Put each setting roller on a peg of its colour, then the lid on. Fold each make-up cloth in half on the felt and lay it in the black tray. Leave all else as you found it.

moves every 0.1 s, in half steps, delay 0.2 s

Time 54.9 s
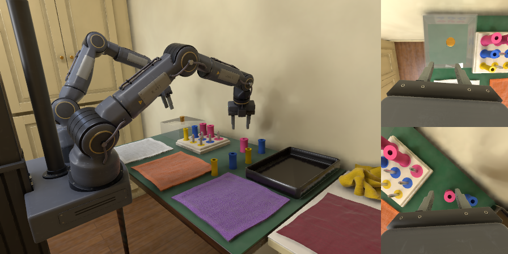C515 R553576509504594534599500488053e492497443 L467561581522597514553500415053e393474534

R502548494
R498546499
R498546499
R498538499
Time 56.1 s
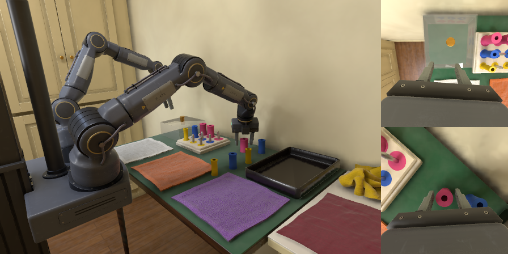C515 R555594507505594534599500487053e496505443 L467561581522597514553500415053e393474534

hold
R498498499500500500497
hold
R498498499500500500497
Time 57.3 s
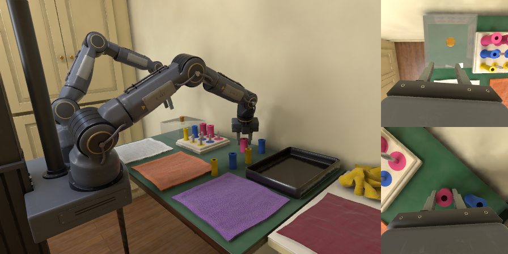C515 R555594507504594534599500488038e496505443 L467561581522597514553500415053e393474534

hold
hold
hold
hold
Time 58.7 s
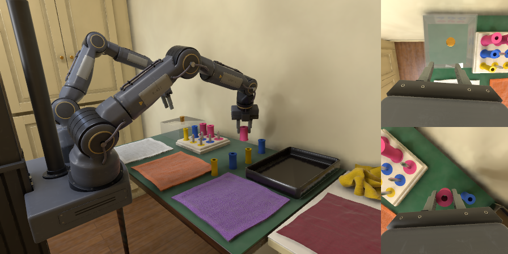C515 R555577507504594534599500488036e492497442 L467561581522597514553500415053e393474534

R453474547500496500500
R444492558500496500500
R439498564500496500500
R440498562
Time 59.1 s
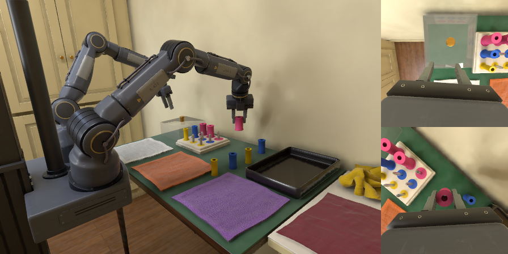C515 R550569513504594534599500489036e488494444 L467561581522597514553500415053e393474534

R445500556500496500500
R453500549
R460500540500498500500
R469502529500498500500
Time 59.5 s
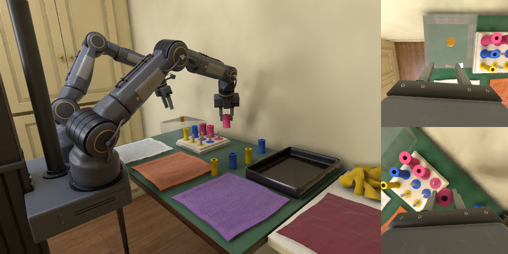C515 R536569527503594534600500492036e482493453 L467561581522597514553500415053e393474534

R478512521
R487520513
R491520505
R494516501
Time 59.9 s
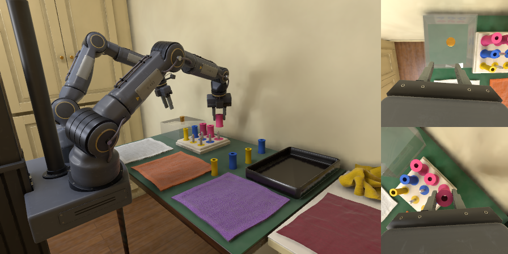C515 R531570533503594534600500493036e480494455 L467561581522597514553500415053e393474534

R498508499
hold
hold
hold
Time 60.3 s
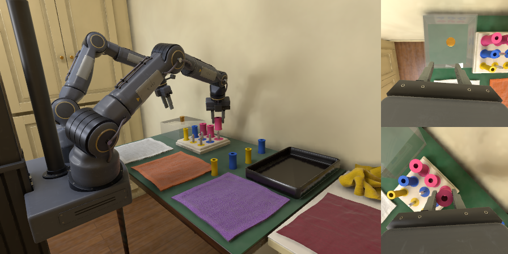C515 R530574534502594534600500493036e481495456 L467561581522597514553500415053e393474534

R497500498
R497504498
R497506498
R500508497
R500510497
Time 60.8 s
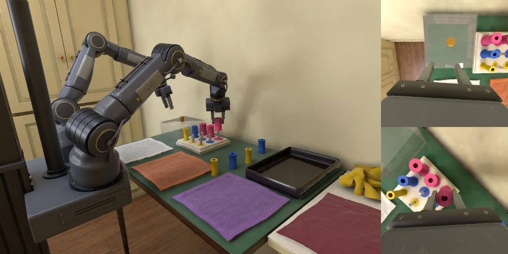C515 R530575534502594534600500493036e481495456 L467561581522597514553500415053e393474534

R498510499
R497510498
R497510498
R500510497
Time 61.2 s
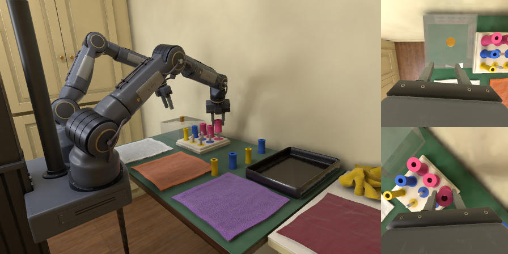C515 R530577534502594534600500493036e481496457 L467561581522597514553500415053e393474534

R500510497
R500510497
R497510498
R497510498
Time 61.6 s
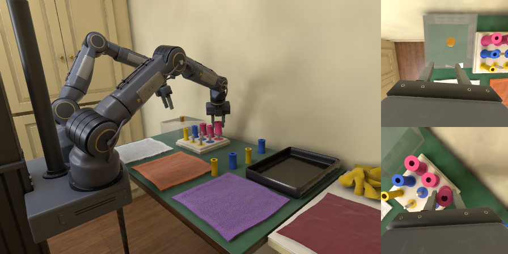C515 R530579534502594534600500493036e481497457 L467561581522597514553500415053e393474534

R498508499
R500508497
R500508497
R498510499
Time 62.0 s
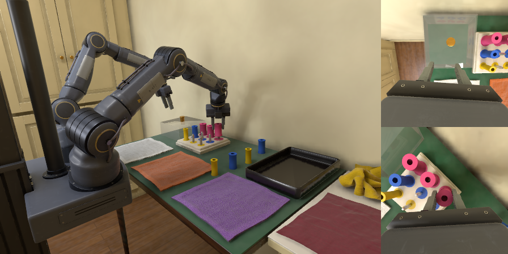C515 R530582534502594534600500493036e482498457 L467561581522597514553500415053e393474534

R498510499
R498508499
R500508497
R497508498
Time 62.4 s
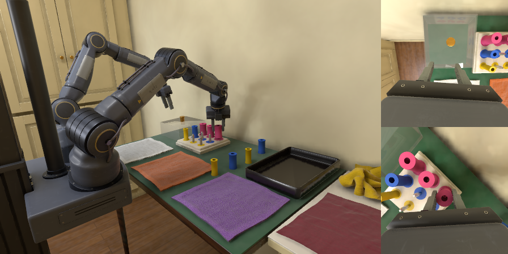C515 R530584534502594534600500493036e482499458 L467561581522597514553500415053e393474534

R497508498
R498506499
R500504497
R500502497
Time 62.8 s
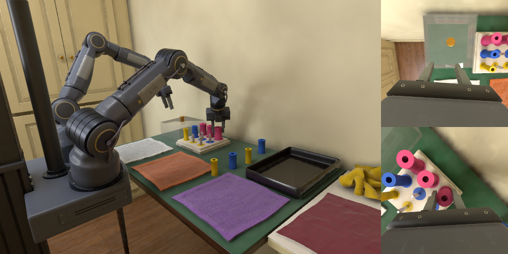C515 R529586534503594534600500493036e483500458 L467561581522597514553500415053e393474534

R500504497
R500506497
R500498497
hold
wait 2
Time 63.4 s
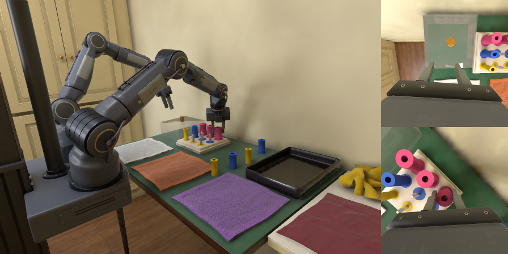C515 R530586534502594534600500493036e483500458 L467561581522597514553500415053e393474534

hold
R498498499
R498498499500500500512
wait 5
R500494497
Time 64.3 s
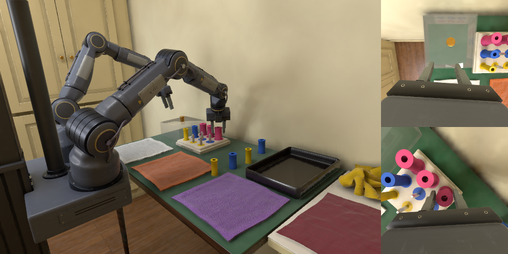C515 R530586534502594534600500493048e483500458 L467561581522597514553500415053e393474534

R500488497
R498476499
R498460499
R501450496
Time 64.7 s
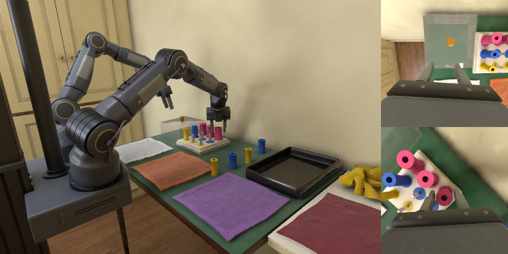C515 R530585534502594534600500493048e483500458 L467561581522597514553500415053e393474534

R506446492
R514458486500504500500
R523474477500512500500
R539492467500520500500
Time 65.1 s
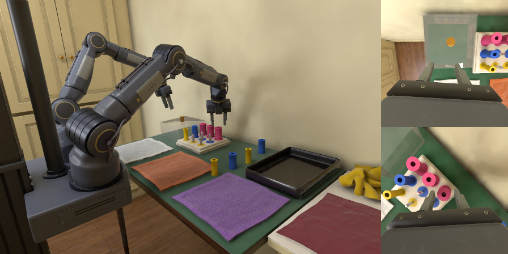C515 R531575534503594534600500493048e481496456 L467561581522597514553500415053e393474534

R555500454500526500500
R571502444500532500500
R574500439500534500500
R571502439501532498500
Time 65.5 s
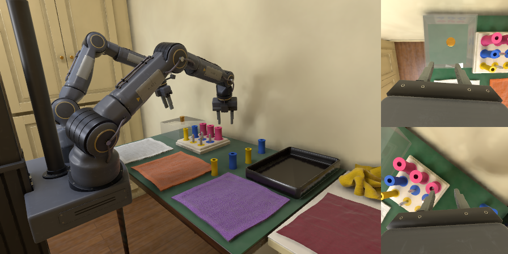C515 R540574526508594533597500477048e483495453 L467561581522597514553500415053e393474534

R573502438501532498500
R571502439500532500500
R573502441500532500500
R566502443500532500503
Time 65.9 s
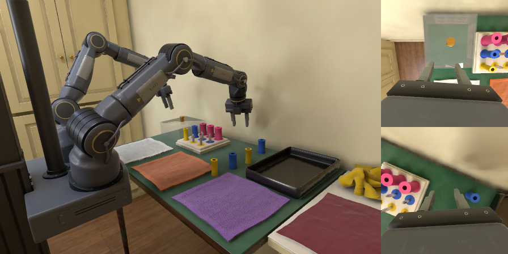C515 R556574514516594531589500455048e487496449 L467561581522597514553500415053e393474534

R556502452500530500500
R542506464500524500500
R531512471498516499500
R523522477498508499503
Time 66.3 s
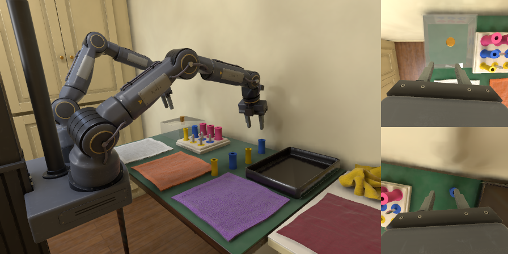C515 R569575503522594527577500436048e491500447 L467561581522597514553500415053e393474534

R517534482500504500503
R510544490501502498503
R504548495
R498548499
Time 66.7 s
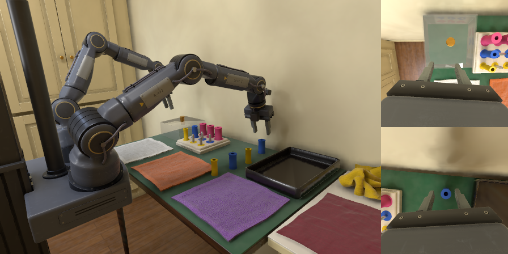C515 R574581499523594525573500432051e494505446 L467561581522597514553500415053e393474534

R497544500
R497538500
R497530498
R500514497
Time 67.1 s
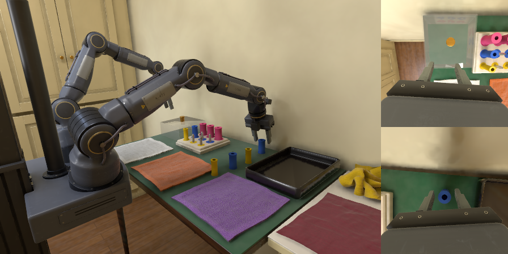C515 R574591499524594525573500432051e496509447 L467561581522597514553500415053e393474534

hold
hold
R498498499500500500497
hold
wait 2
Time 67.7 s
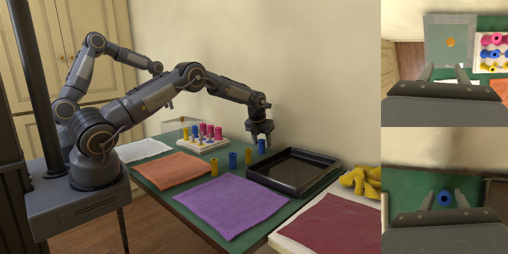C515 R575594499524594525573500432051e497511447 L467561581522597514553500415053e393474534

R497498498500500500497
hold
R497496500500500500497
hold
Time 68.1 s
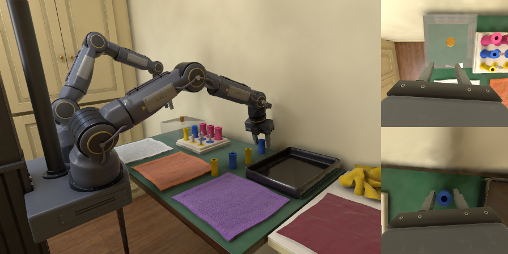C515 R575594499524594525573500432045e497511447 L467561581522597514553500415053e393474534

R498498499500500500497
hold
R498500499500500500497
R498498499
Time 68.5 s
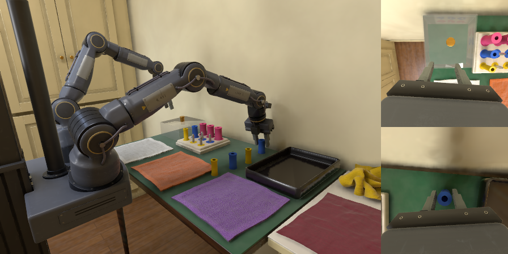C515 R574594499524594525573500432039e497511447 L467561581522597514553500415053e393474534

R498498499500500500497
hold
R497498498500500500497
hold
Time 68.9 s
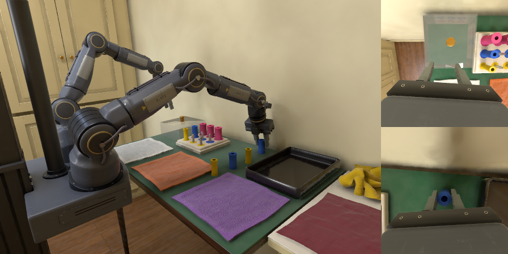C515 R575594499524594525573500432033e497511447 L467561581522597514553500415053e393474534

R498498499500500500497
hold
hold
hold
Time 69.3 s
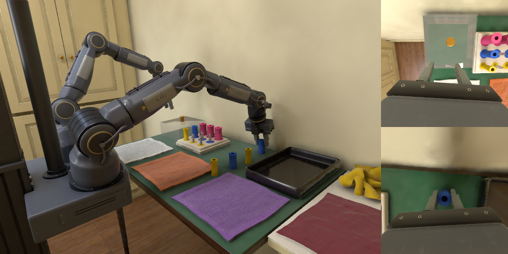C515 R574594499523594525573500432030e497511447 L467561581522597514553500415053e393474534

R498490499
R498482499
R498466499
R498452499
R498436499
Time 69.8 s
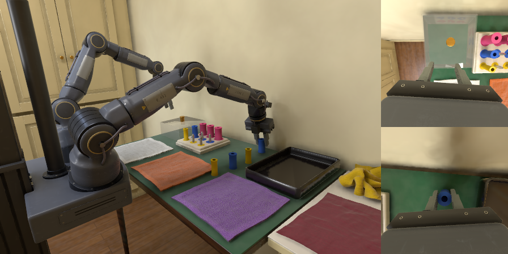C515 R575592499523594525573500432030e497510447 L467561581522597514553500415053e393474534

R496432499
R494428501
R490434503500498500500
R478446511500496500500
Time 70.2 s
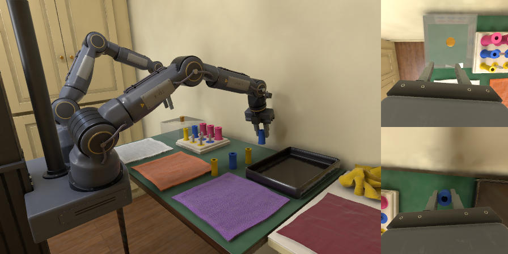C515 R574579499524594525573500432030e494504446 L467561581522597514553500415053e393474534

R460462522500492500500e474470510
R443478533500484500500
R429490541500480500500
R422498543500478500500
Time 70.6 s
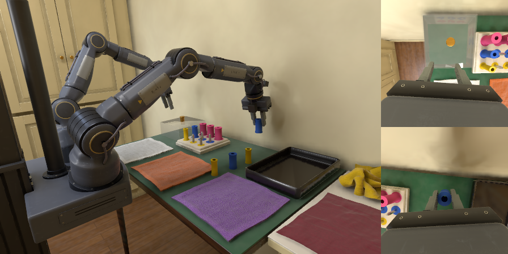C515 R570570501523594526575500434030e491499446 L467561581522597514553500415053e393474534

R421498544500478500500
R417498546500478500500
R417498546500478500500
R418498545500480500500
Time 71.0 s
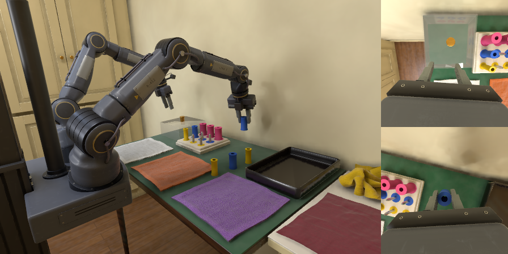C515 R555569510519594529584500446030e484491448 L467561581522597514553500415053e393474534

R421498544502480501500
R416498548502478501500
R420498546500478500500
R420498546500478500500
